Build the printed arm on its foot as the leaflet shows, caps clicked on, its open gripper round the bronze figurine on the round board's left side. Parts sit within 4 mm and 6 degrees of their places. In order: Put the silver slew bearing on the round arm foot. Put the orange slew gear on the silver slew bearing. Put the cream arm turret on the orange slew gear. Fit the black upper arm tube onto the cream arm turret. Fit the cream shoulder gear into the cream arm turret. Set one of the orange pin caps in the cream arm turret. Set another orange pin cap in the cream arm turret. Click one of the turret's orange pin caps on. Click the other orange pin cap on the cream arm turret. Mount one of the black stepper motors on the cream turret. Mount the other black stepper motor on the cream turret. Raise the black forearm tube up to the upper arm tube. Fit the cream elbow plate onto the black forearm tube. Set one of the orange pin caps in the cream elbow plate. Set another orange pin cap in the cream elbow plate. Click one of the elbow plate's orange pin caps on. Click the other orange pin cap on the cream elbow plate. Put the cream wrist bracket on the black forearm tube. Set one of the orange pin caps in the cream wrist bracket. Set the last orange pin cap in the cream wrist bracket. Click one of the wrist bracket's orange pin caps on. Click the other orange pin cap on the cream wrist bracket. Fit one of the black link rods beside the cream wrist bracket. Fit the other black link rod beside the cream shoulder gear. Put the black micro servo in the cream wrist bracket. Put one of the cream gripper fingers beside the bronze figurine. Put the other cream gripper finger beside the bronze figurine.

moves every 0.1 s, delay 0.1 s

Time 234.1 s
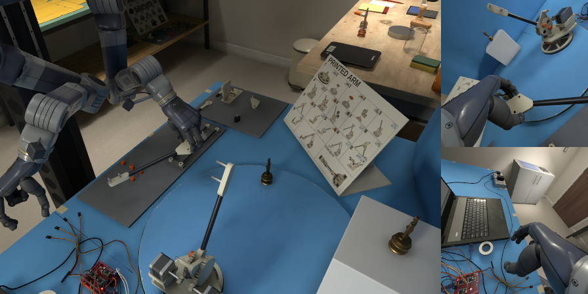C540 R394651371516595474408505461050t515514625i523580626m507580625r490540566l478539559e404631467 L476661443517598504428510568038t516482624i524429625m507429625r490457556l478458551e412655513

hold
Rt500499500i500501500
Rt500494501i500507501m500503501r500500503l501499501
Rt500485501i499516501m499512501r499499521l502497512
Rt500478499i498522499m498521501r497523549l500507536
Rt501480497i498516498m498522499r496550552l494537547
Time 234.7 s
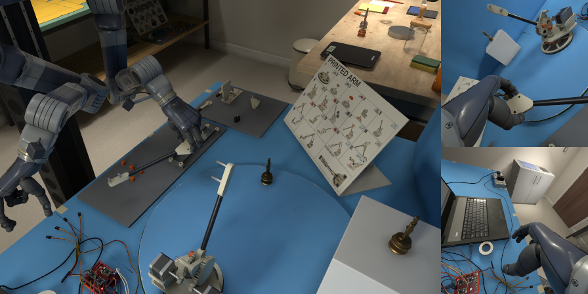C540 R394651371516595474408505461077t515501626i523595627m506591627r489540589l480536574e404631467 L476661443517598504428510568038t516482624i524429625m507429625r490457556l478458551e412655513

Ri498511498m498515499r498565533l490564531
Rr500540510l494553511
Rr501520499l498530495
Rt500499500i500501500r500509498l501512495
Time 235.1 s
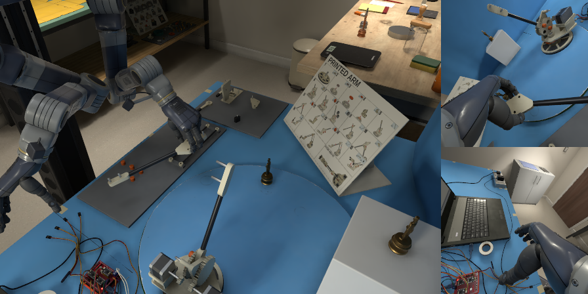C540 R394651371516595474408505461096t515488623i521606624m504606626r488601623l472599605e404631467 L476661443517598504428510568038t516482624i524429625m507429625r490457556l478458551e412655513

hold
Rl500503499
Rl500501499
hold
hold
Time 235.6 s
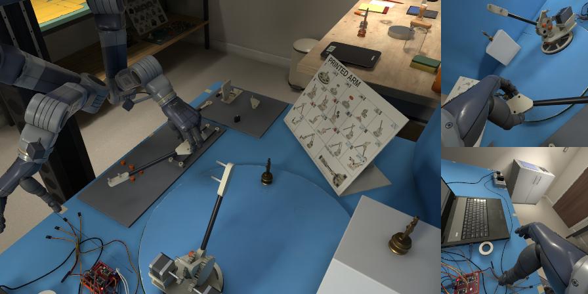C540 R394651371516595474408505461096t515488623i521606624m504606626r487607621l472603603e404631467 L476661443517598504428510568038t516482624i524429625m507429625r490457556l478458551e412655513

Rl500501500
hold
hold
hold
